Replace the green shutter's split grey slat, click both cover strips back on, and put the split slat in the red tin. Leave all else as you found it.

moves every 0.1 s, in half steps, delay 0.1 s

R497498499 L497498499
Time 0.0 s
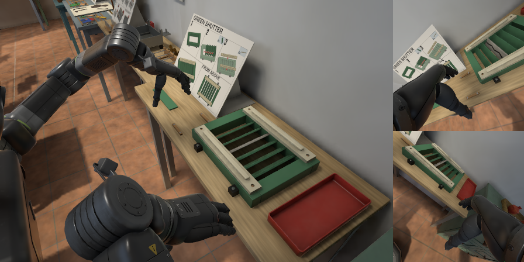C541 R494605304500600500584500555096t515488623i521606624m504606625r487607622l472604602e510587227 L478601413500600500416500445096t515512623i521394624m504394625r487393622l472396602e393588430

B504502499
B513509496
B525518492
B537526488
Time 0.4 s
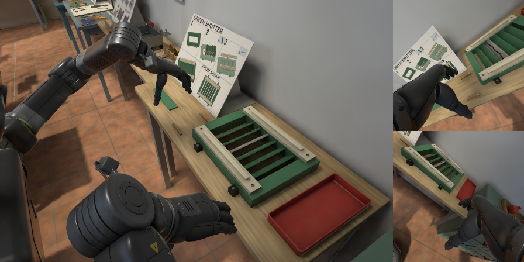C541 R495604305500600500584500554096t515488623i521606624m504606625r487607622l472604602e510587229 L480600415500600501416500446096t515512623i521394624m504394625r487393622l472396602e394588432

B546531486
B551534484
B551534484
R499498498 B546531485
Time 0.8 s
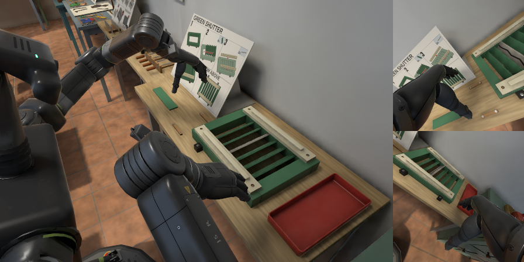C541 R505605323500600500586501551096t515488623i521606624m504606625r487607622l472604602e516587244 L494601433500600500414500449096t515512623i521394624m504394625r487393622l472396602e408588451

B539526488
B528519491
B515511495
hold
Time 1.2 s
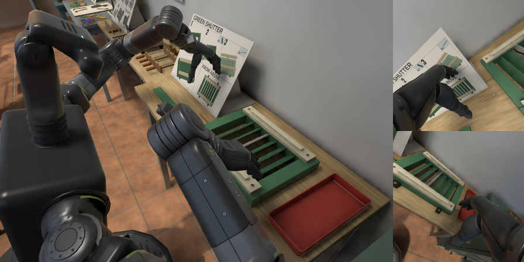C541 R513605336499600499588501548096t515488623i521606624m504606625r487607622l472604602e522587257 L505601446500600499412499452096t515512623i521394624m504394625r487393622l472396602e421587468

hold
hold
hold
hold
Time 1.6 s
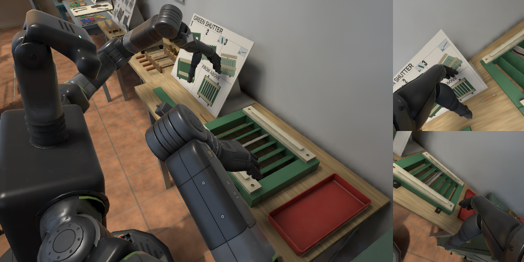C541 R512604335500600500588500548096t515488623i521606624m504606625r487607622l472604602e522587258 L505600445500600500412500452096t515512623i521394624m504394625r487393622l472396602e422587469

L501500502
hold
hold
hold
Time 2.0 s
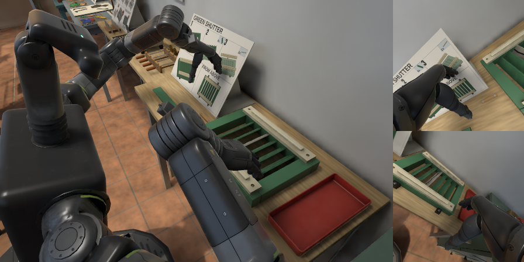C541 R513605336500600500588501548096t515488623i521606624m504606625r487607622l472604602e522587258 L505601446500600500412500452096t515512623i521394624m504394625r487393622l472396602e422588469

hold
B499500500
B491498500
B479495500
B473494500
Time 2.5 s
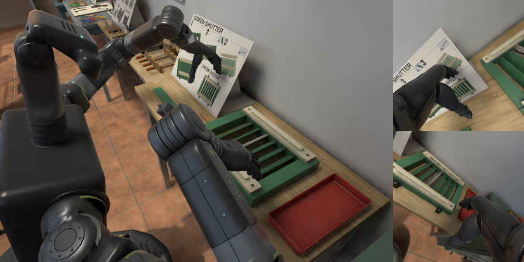C541 R512605335499600499588501548096t515488623i521606624m504606625r487607622l472604602e521587257 L504601445499600499412499452096t515512623i521394624m504394625r487393622l472396602e421588468

B479495500
hold
hold
hold
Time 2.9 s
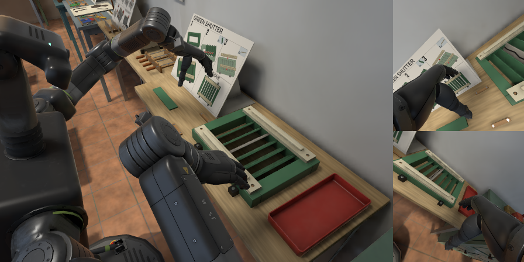C541 R505604328500600500588500548096t515488623i521606624m504606625r487607622l472604602e515587251 L497600439500600500412500452096t515512623i521394624m504394625r487393622l472396602e415587463

hold
hold
hold
hold
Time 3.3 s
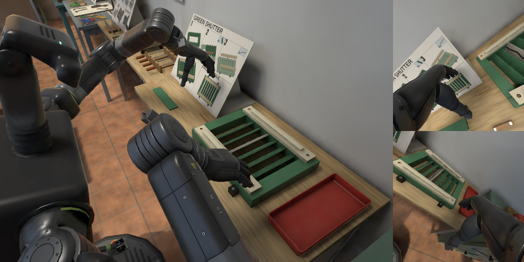C541 R506604330500600500588500548096t515488623i521606624m504606625r487607622l472604602e515587252 L498600440500600500412500452096t515512623i521394624m504394625r487393622l472396602e415588463

hold
hold
hold
hold
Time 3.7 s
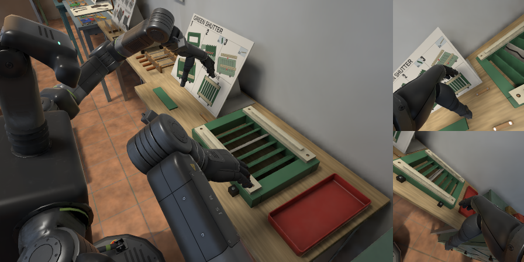C541 R506605330499600500588501548096t515488623i521606624m504606625r487607622l472604602e515587252 L499601440500600500412500452096t515512623i521394624m504394625r487393622l472396602e415588463

hold
Rr500499500
Ri501500500m501500500r500480501l501492504
Ri502500500m502500500r501448487l503463506
Ri502500500r502437457l507439486
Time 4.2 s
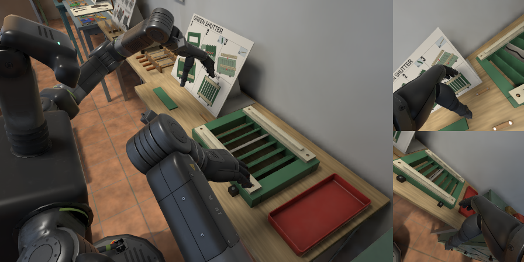C541 R506605330500600500588501548096t515488623i521606624m504606625r487602622l472603603e515587252 L498601440500600500412500452096t515512623i521394624m504394625r487393622l472396602e415588463

Rr502458447l506446460
Rr502486460l505473456
Rr501499487l501496474
Rr500500498l500500491
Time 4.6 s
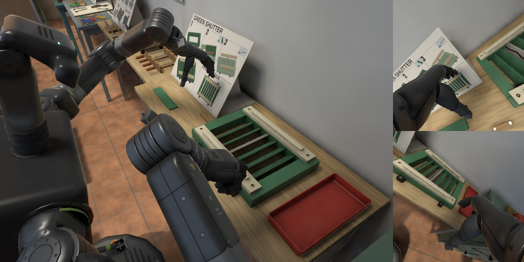C541 R506605330500600500588501548096t515488623i523606624m506606625r490540571l479538572e515587252 L498601440500600500412500452096t515512623i521394624m504394625r487393622l472396602e415588463

Rr500500498
Rl500500498 Lr500502500
Rl500500498 Li501500500m501500500r500520501l501508504
Rr500500499 Li502500500r501552487l503537506
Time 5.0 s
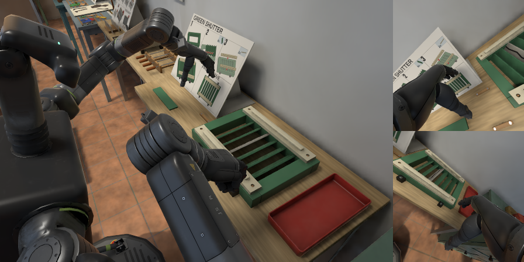C541 R506605330500600500588501548096t515488623i523606624m506606625r490540567l479538562e515587252 L498601440500600500412500452096t515512623i521394624m504394625r488395622l472396602e415588463

Rr500500499l500500498 Li502500500m502500500r502562457l507561486
Lr502542447l506554457
Lr502514461l504526453
Li501500500r501502487l500504472
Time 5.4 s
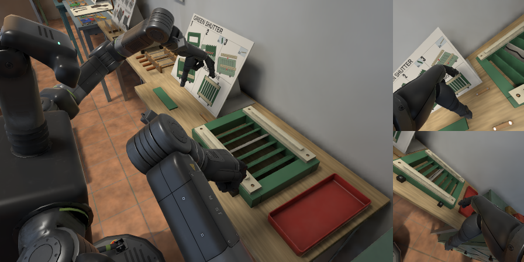C541 R506605330500600500588501548096t515488623i523606624m506606625r490540566l478538560e515587252 L498601440500600500412500452096t515512623i523394624m506394625r490460576l479462577e415588463

Lr500500498l500499491
R502498499500498500500t500503501i501494501m500497500 L501500493t500498501i500506501m500503500r500500497l501500497
R522496495504486498500t500508501i501489501m500492500e482510462 L512508456t500492501i500511501m500508500
R546492491508472494500t500512501i500486501m500488500e465524434 L523516412t500489501i500514501m500512500
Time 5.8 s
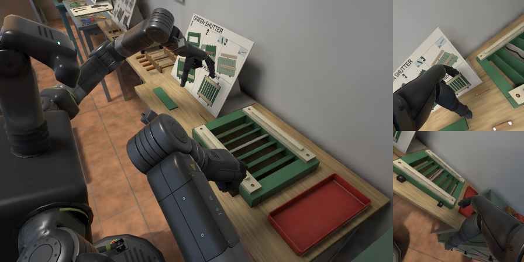C541 R506605330500600500587501549096t515489623i524602625m506605625r490540566l478538560e515587252 L499601439500600500412500452096t515511623i524398625m506395625r490460568l479461560e415588463

R565490483512462493500t500512500i500488500m500488500e451534417 L530522383t500487501i500512500m500512500
R571490483514460492500t500511500i500489500m500488500e451536425 L533522375t500488500i500511500m500512500
R569490483514460492500t500512500i500489500m500488500e451526436 L533524375t500488500i500510500m500512500
R568490486514460492500t500514500i500488500m500488500 L532524377t500489500i500505500m500511500
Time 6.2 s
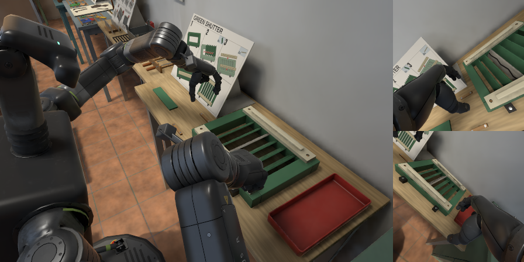C541 R518603328503600507574493567068t515504624i524586626m506589625r490540566l478538560e508592239 L505605418500600500412500452068t515495625i524414626m506411625r490460567l479461559e427587458

R568488486513460490500t500512500i500488500m500488500 L530522378t500495500i500504500m500505500e579482440
R568488486513460490500t500511500i500488500m500488500 L531522380t500496500m500503500e574472434
R567490489513460490500t500510500i500487500m500488500 L531524380t500495500i500505500m500503500r500500499e572472425
R567488489514460492500t500509500i500492500m501488500 L530526383t500499500i500501500m500501500e569484422
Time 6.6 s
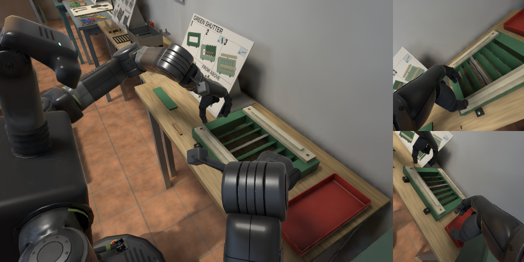C541 R532602325505599516553484583038t515519624i524570626m506574625r490540566l478538560e501596231 L511610395499600500412500452053t515487624i524420626m506419625r490460567l479461559e442584447

R565490489512460493500t500510500i500494500m501493500 L527536395i500499500e558484427
R567490489511460491500t500508500i500497500m500495500 L521548413e546494439
R567490489511460491500t500504500m500496500 L514562446e528510464
R567490489511462491500t500500499i500498500m500499500 L503570477
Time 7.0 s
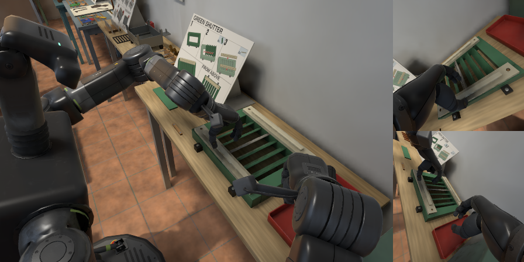C541 R545600324504597525529475592019t515530625i524563626m506564626r490540566l478538560e502598232 L517618376500600500412500452052t515487625i524420626m506420625r490460566l479461559e454580433

R567490489512460493500t500505499i499496499m500496499r500500499l501501499 L498562496
R561490491512462493500t500502500i500500499m500499500r499500500 L496548502
R541494493508474494500t500503499i500499499m500497499r500500499 L498524501
Rt500499500i500502500m500501500r500500501
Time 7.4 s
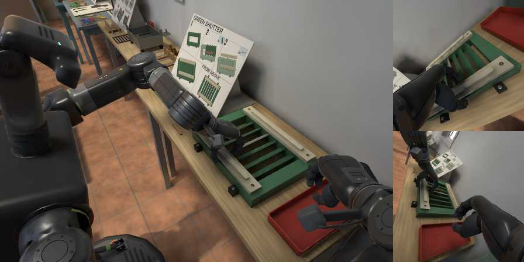C541 R557599322500594534504466594013t515533624i523560625m506561625r490540566l479539559e508600239 L517629375500600500412500452052t515487625i524420626m506420625r490460566l479461559e456586432

hold
R496496500t500499501 L496496500
hold
hold
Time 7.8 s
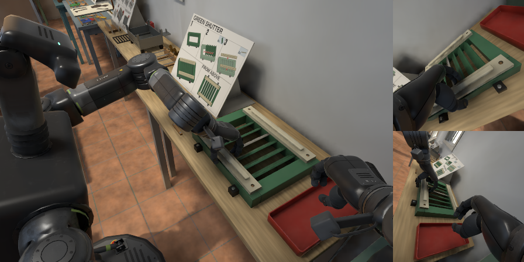C541 R558598321501594535502465594015t515532624i523561625m506562625r490540566l479539559e509600241 L517629375500600500412500452052t515487625i524420626m506420625r490460566l479461559e456587432

hold
R496494502 L496496502
hold
R496494502
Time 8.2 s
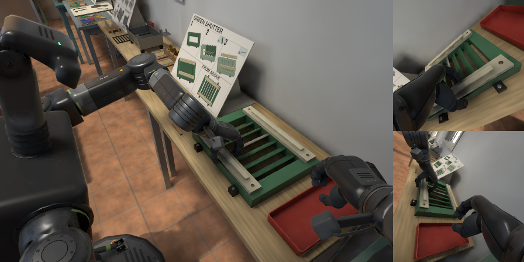C541 R559598322501594534502466594015t515532624i523562625m506562625r490540566l479539559e509600241 L517629375500600500412500452052t515487625i524420626m506420625r490460566l479461559e456587432

hold
hold
Lt500495500i500505500m500505500
hold
Lt500495500i500505500m500505500
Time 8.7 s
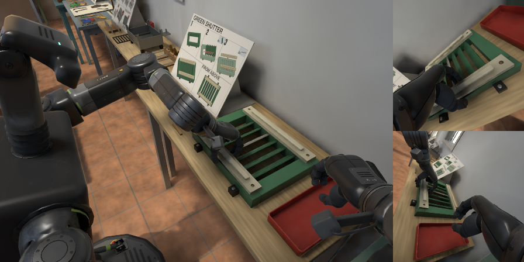C541 R558598322501594534502466594015t515532624i523562625m506562625r490540566l479539559e509600241 L517629375500600500412500452048t515485625i524422626m506422625r490460566l479461559e456587432

Lt500496500i500505500m500505500
Lt500496500i500506500m500505500
Lt500496500i500506500m500505500
Lt500496500i500501500m501500500
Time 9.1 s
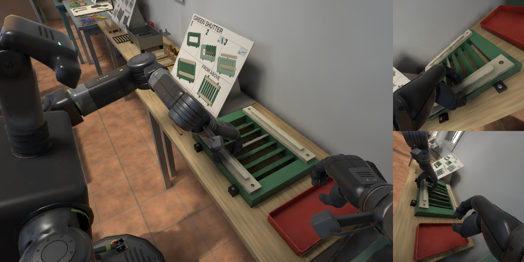C541 R559598322501594534502466594015t515532624i523562625m506562625r490540566l479539559e509600241 L517629375500600500412500452037t515480625i524427626m506427626r490460566l479461559e456587432

Lt500495500m500499500
Lt500492498i499506498m500505498
Lt502477493i498516496m499514495r500499498l500499498
Lt504463485i498524493m499522492r500500497l500500497
Lt504460483i498524493m499522492r500500497l501500497
